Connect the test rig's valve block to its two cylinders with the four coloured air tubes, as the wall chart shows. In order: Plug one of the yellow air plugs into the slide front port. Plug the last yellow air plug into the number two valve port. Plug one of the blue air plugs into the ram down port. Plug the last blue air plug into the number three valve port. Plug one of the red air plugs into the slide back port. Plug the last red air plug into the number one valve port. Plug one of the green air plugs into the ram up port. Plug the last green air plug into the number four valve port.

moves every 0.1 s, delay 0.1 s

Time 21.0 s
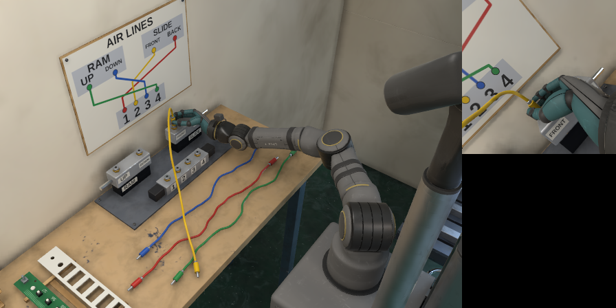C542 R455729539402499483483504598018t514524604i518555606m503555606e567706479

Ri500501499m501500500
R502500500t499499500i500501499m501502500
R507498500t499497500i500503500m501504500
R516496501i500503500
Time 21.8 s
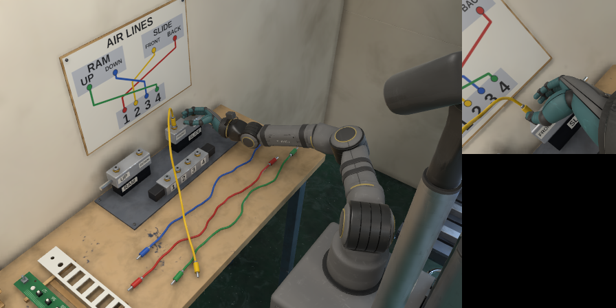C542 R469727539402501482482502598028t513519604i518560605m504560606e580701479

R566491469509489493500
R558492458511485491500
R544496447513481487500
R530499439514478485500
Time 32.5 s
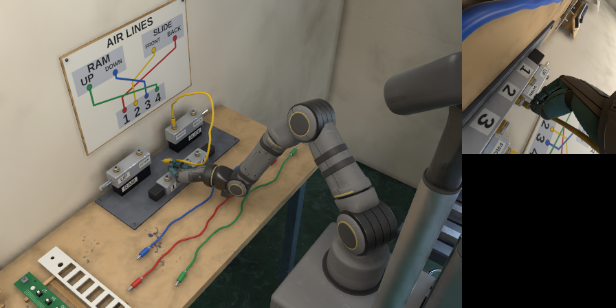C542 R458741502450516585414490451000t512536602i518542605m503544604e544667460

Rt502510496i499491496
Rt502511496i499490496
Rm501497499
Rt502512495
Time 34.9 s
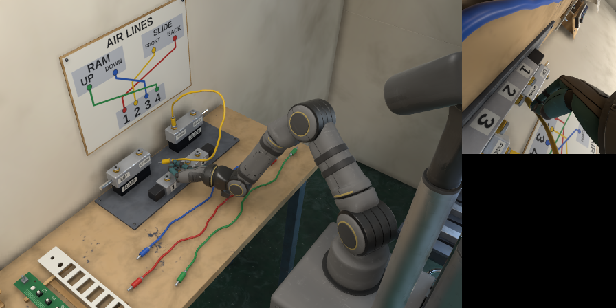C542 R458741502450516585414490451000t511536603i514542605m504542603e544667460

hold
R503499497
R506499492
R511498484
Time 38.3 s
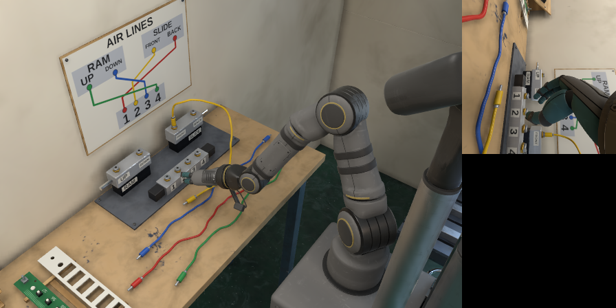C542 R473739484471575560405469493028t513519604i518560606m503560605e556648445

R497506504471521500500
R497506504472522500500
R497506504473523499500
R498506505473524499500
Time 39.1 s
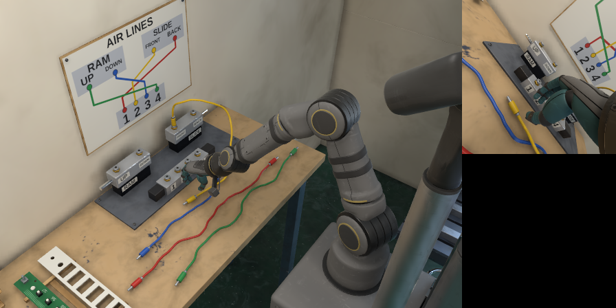C542 R472745485491599510419487558028t513519604i518560606m503560605e546647438

R497502503484515500500
R499501503489511500500
R500500502494507500500
hold
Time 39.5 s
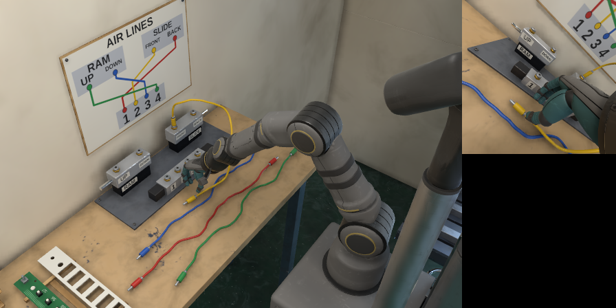C542 R471746485491599492430499572028t513519604i518560606m503560605e538649430

hold
hold
hold
hold
R499506499500501500500
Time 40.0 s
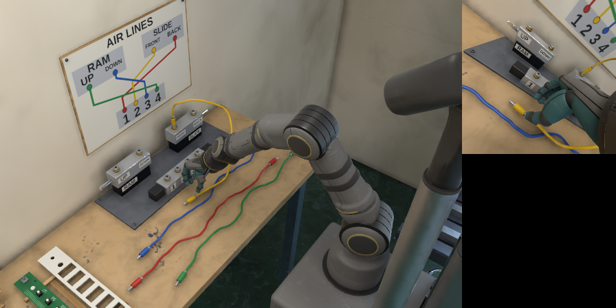C542 R471746485491599492432500573028t513519604i518560606m503560605e538649429

R497512498
R495520496500502500500
R494524496500503500500
R496524497
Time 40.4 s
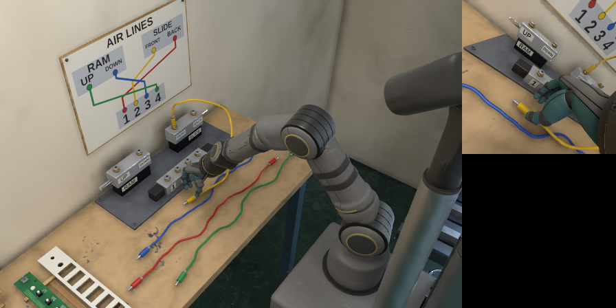C542 R470752484491599492433500574028t513519604i518560606m503560605e536651432

R498520498
R500513500
R500508500
hold
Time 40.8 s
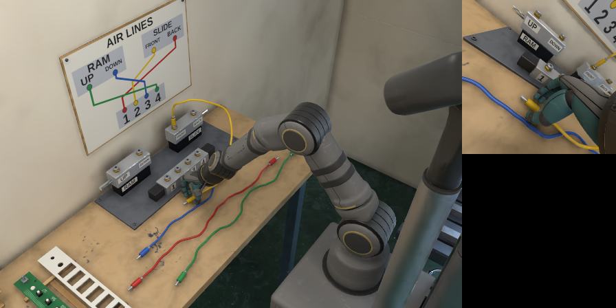C542 R469757484491599492434500575028t513519604i518560606m503559605e536653438

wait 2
R500501500
Rm500501501
hold
Rt500505500i500494500m500496501
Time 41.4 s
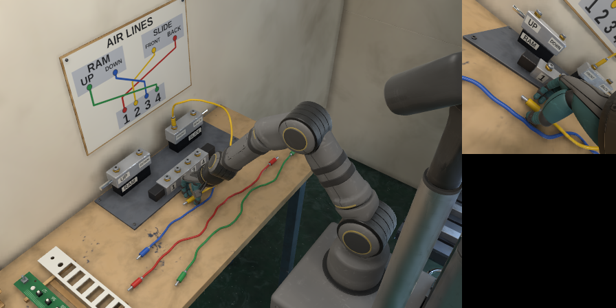C542 R469757484491599492434500575028t513519604i518560606m503559605e536654438

hold
Ri500493499m500496500
Rt500504500i500493499m500495500
Rt500503500i500494500m500495500
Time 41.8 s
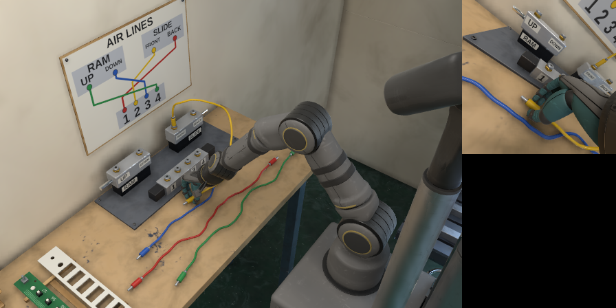C542 R469757484491599492434500575015t513525604i518551605m503554605e536654438

Rt500503500
Rt500504500i500495500m500496500
Rt500499500i500500499m500496500
Ri500501499m500496500
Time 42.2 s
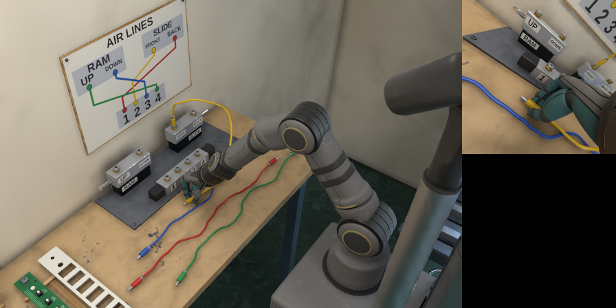C542 R469757484491599492434500575011t513526605i518549606m503550605e536654438

Rt500502499i500497499m500501500
Rt501511498i499493499m500501500
Rt501518495i499488497m500498499
Rt502521493i499486495m500496499
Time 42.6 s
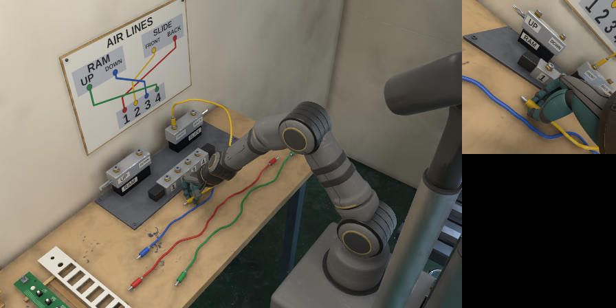C542 R469757484491599492434500575009t513527604i518548606m503549604e536654438

Rt502519493i499486494m500495498
R500499500i499485494
R500495500
R500487500502499499500
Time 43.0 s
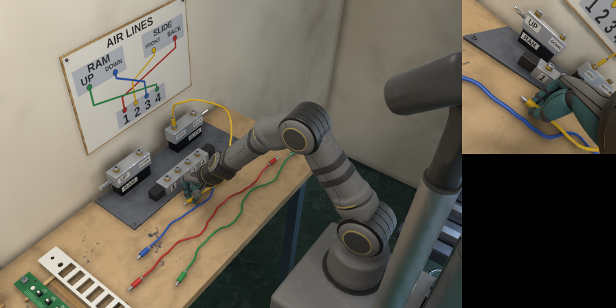C542 R469757483491599492434500575008t513528604i518548606m503549604e536653438

R500479501505497499500
R501474500510493498500
R501473500516490498500
R502475500521486496500e519487496
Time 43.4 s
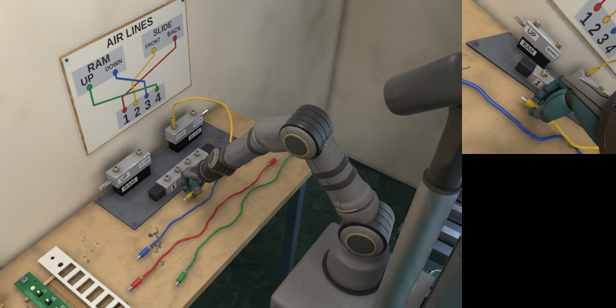C542 R469749484493600501429494570008t512528604i519548606m503549604e537650431

R502477499525484495500
R502479500527482495500
R501479499529481495500
R501480499529480495500
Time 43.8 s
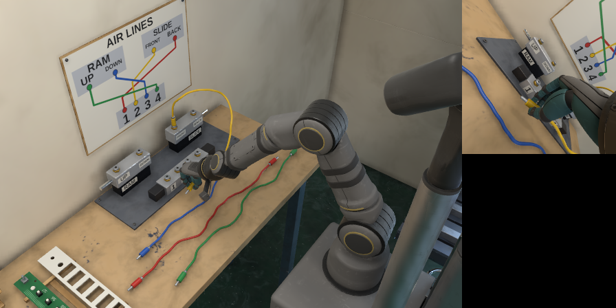C542 R470742484495595530416480551008t512528604i519548606m503549604e544646431

R501480499529480495500
R501483500529481495500
R500486502529481496500
R498490504529481495500
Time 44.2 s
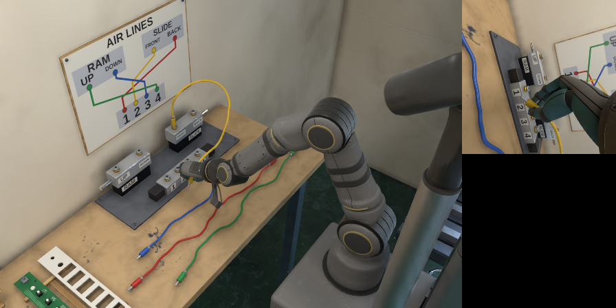C542 R470735485490580559406472522008t512528604i519548606m503549604e546645429

R496493506528481495500
R495497507528481495500
R494500508528481495500
R493500509529481496500
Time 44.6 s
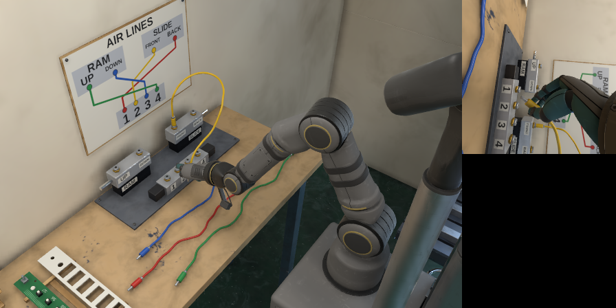C542 R468733488479558579403476491008t513528604i519548606m503549604e544646432

R493501510529481496500
R493501511528482496500
R492503514526483495500i498484493
R490505519523484496500
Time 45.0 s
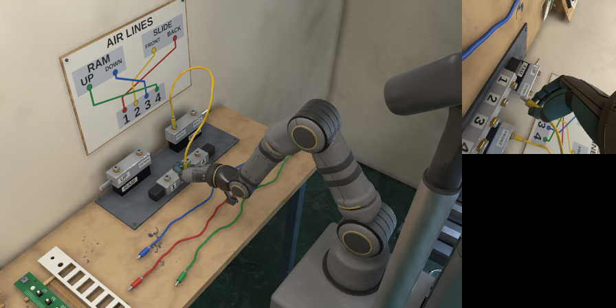C542 R465732492461528588408490462008t513528604i518548606m503549604e539651436

R487507524520487497500
R486509526515490498500
R487511525510494498500
R490511520
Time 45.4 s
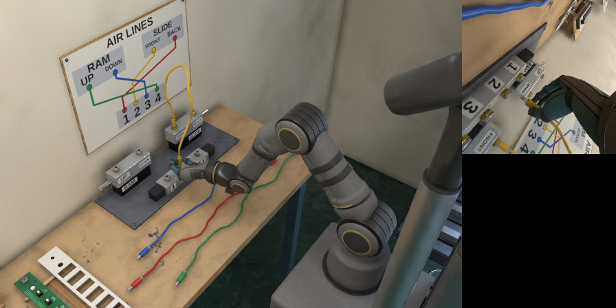C542 R460735500452515587412500452008t513528604i517548606m503549604e534658442

R494508513502498499500
R497505506
hold
hold
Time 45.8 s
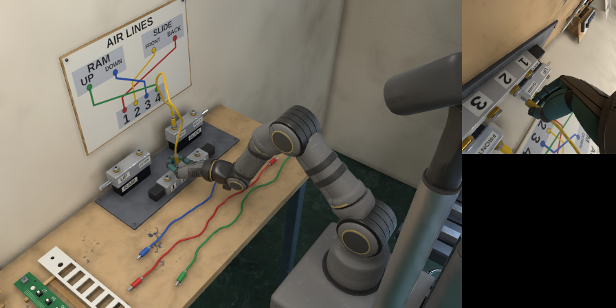C542 R459737503451514586413501450008t512528604i517548606m503549604e532661445

hold
hold
R501501500499500501500
R501503499498500502500
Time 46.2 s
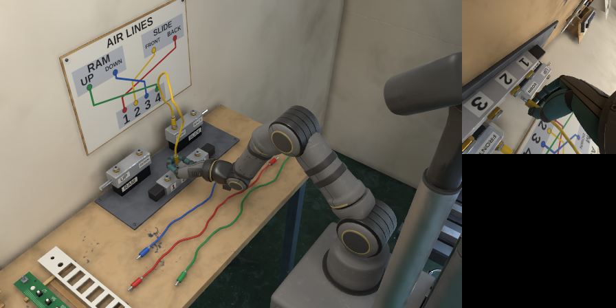C542 R459737503451514586413500450008t513528604i517548606m503549604e532661445

R501505500
R501507500
R500507500
R500507500
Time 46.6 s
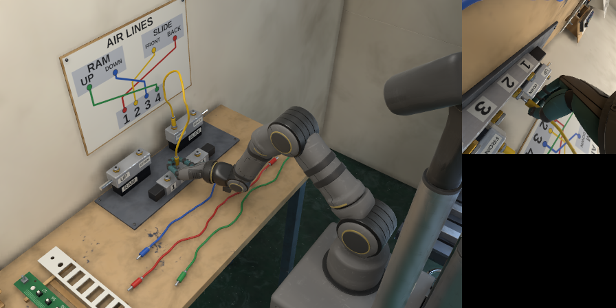C542 R459739503451515586413499450008t512528604i517548606m503549604e531663446

hold
R500503501
hold
R501502501
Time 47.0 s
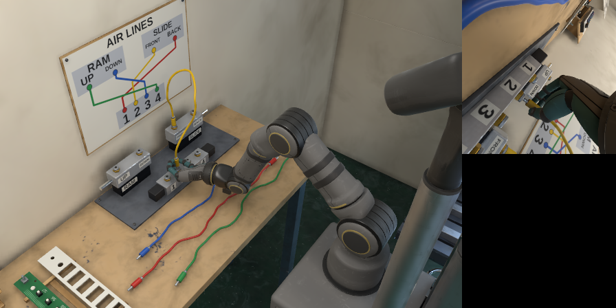C542 R459740502451514586413499450008t512528604i517548606m503549604e531663446

hold
hold
hold
R501504501495501502500t504521492i499481491
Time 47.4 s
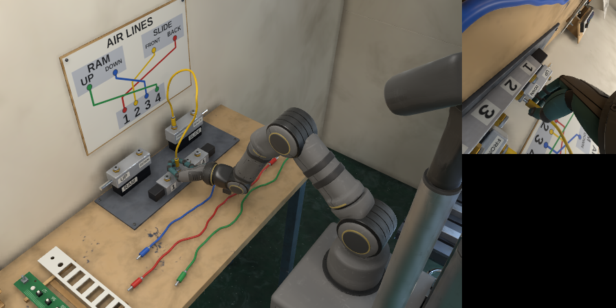C542 R459740502451514586413499450008t512528604i517548606m503549604e531663446

R501506502491501503500t505528487i499476488m501492497
R501510502488502504500t506529486i498476487
R502512502488502504500t506530486i497476487m501491497
R502515501491501502500
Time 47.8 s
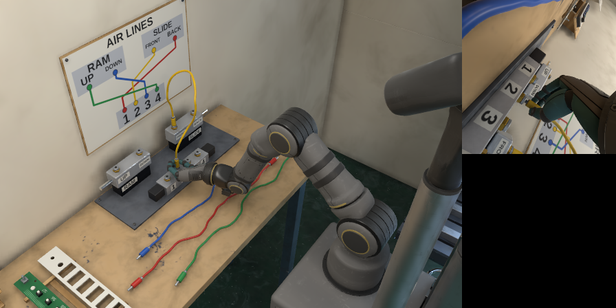C542 R459741503451521585413489452007t510528604i518547606m504550605e531664447

R502517501
R501515501497500499500m500489495
R501511501t508530485i498478489
R501504501501500497500
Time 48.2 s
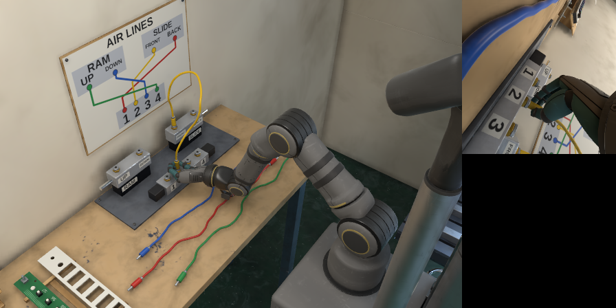C542 R459744502451523584413486453007t506529604i518547606m503550605e531666449

R501497501504500496500
R501496501505500496500
hold
hold
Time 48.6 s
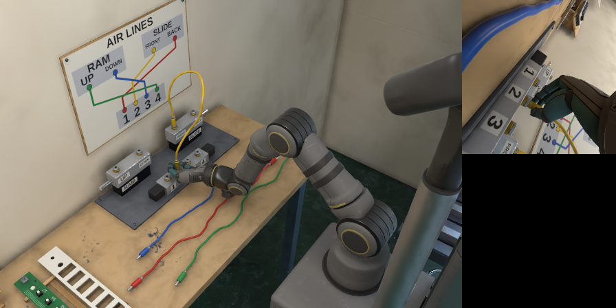C542 R459743502451521585413491452007t509529604i518548606m503550605e531664447

R501498501t506530485
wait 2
Rt503516494i499488495m500495497
Rt501500500i500499500m500499500
Rt500499500i500501500m500501500
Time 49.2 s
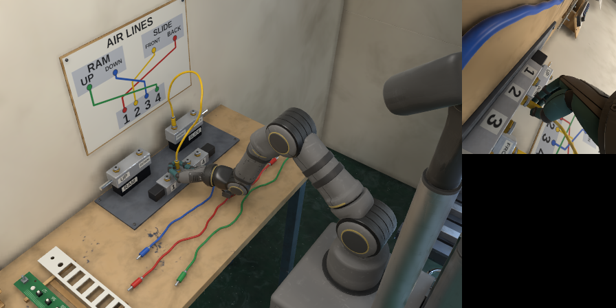C542 R459743503452521585413491452008t509528604i517548606m503550605e531664447

Rt500499500i500501500m500502500
Rt500499500i500502500m500502500
Rt500498500i500502500m500503500
Rt501494500i500508499m500506500
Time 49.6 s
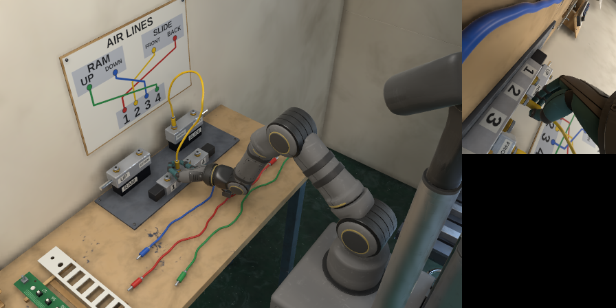C542 R459742503452521585413491452014t509526604i518552606m503553606e531664447

Rt502495500i500506499m500504500
Rt503498500i500504499
hold
R502499497t501497501i500503500m500503500
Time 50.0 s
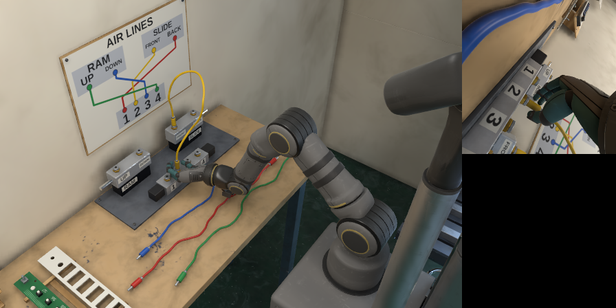C542 R459743503452521585413491452022t512522604i518557605m503557606e531664447

R504499492499500500500t501497500
R507496483497502501500
R508494473493504501500
R506490464487508501500
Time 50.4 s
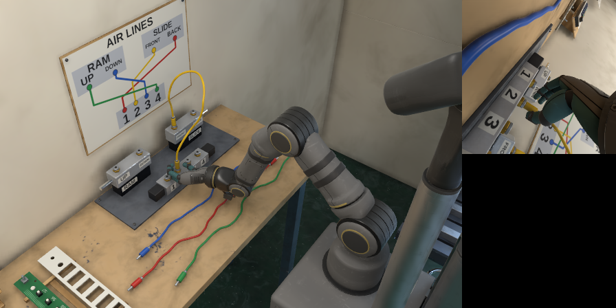C542 R461742498453523585412489454027t513519604i518560605m503560606e532661445

R502488459481511500500
R498486456476515501500
R495486457473517501500
R493485457471518501500
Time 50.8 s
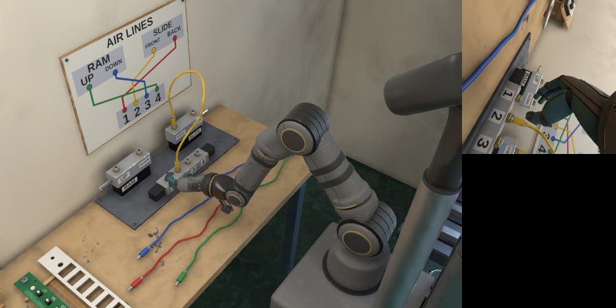C542 R461738482468547582406478476028t513519604i518560605m503560606e537652436

R491485458470518501500
R490486458469518501500
R489490460469518501500
R486495461469518501500
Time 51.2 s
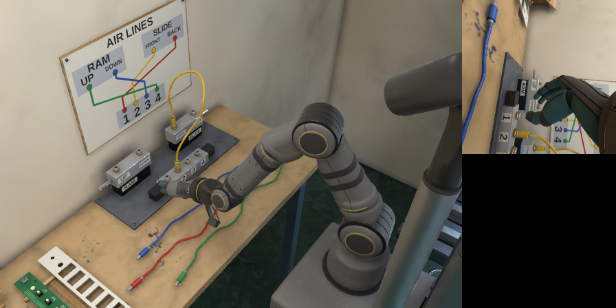C542 R458734468483574566404473505028t513519604i518560605m503560606e542646427

R484501463470518501500
R481507465470519501500
R479513467469519501500
R478517468469519501500e482511504
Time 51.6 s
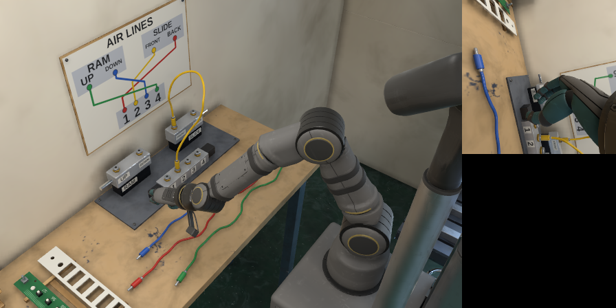C542 R453737456492590543408478531028t513519604i518560605m503560606e540647423

R477518468469518501500
R479518470471517501500
R481517473473516501500
R485514479478513501500
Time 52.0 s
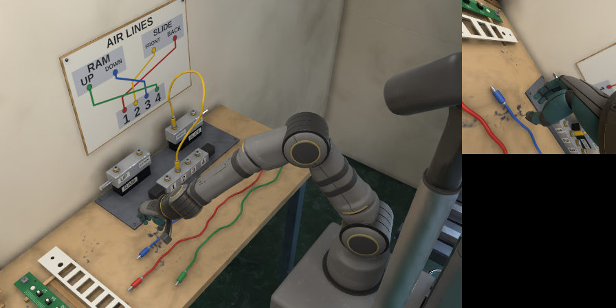C542 R446743444497599511417491554028t513519604i518560605m503560606e533651426

R489510485484510501500
R493505491490506501500
hold
hold
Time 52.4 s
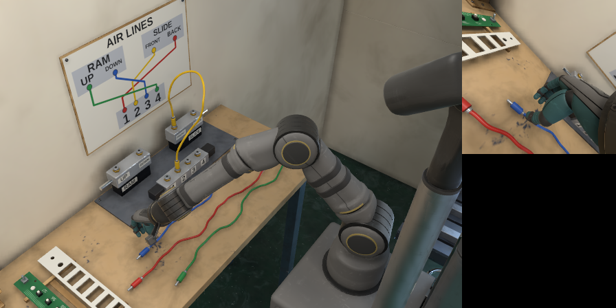C542 R442746440496600496422500563028t513519604i518560605m503560606e531654428

hold
hold
hold
R501500501
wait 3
R499505499
R498511497
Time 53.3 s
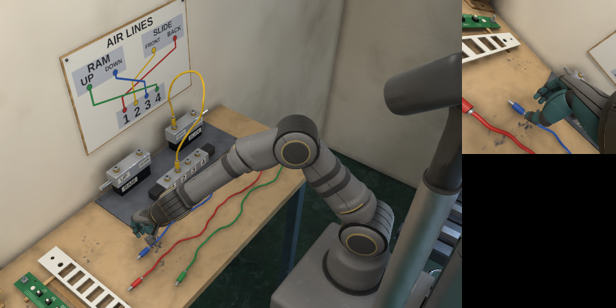C542 R443746440496600496422500563028t513519604i518560605m503560606e530654428

R496519495500499500500
R496524494
R497523496500499500500
R498520497
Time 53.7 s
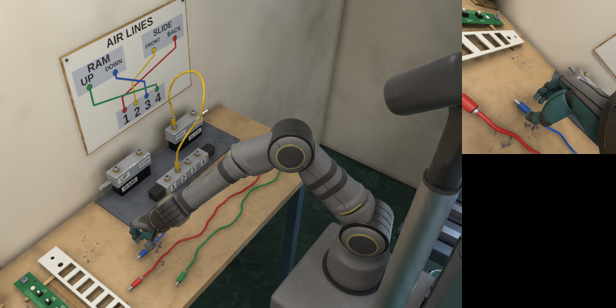C542 R441753438497600496422500562028t513519604i518560605m503560606e526658427

R500513499
R500508500
hold
hold
